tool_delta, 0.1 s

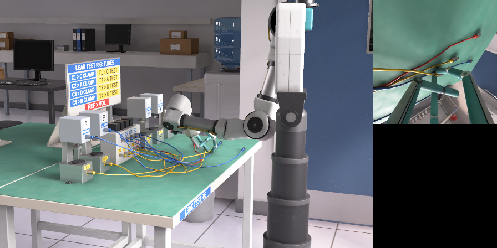R 97 551 2316, 44 75 50, 49 -67 57, 37, tips 0 53 154, 10 4 199, -10 3 199. Base. Camera 562, 0 18 98, 100 0 0

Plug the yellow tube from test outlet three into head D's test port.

R501512486500500500485t500500500i494498498m506499498 B500500500
